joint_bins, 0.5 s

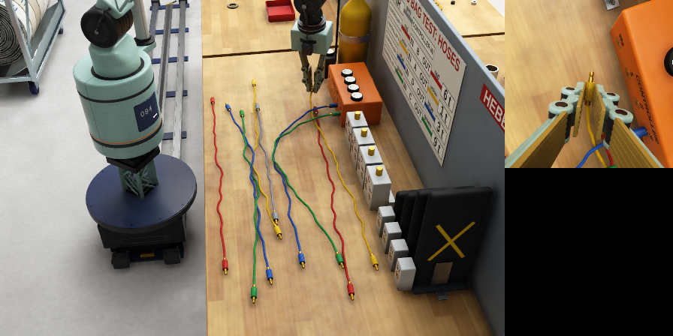R joints -14 35 109 14 35 -96, 722 227 872, -2 14 -99, 99 15 0, 13. Torso joints 34. Base. Camera 1419 -1261 1895, -41 64 -65, 86 51 -4

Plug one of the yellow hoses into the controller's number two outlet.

133 121 138 127 116 197 1 128 128 128 128
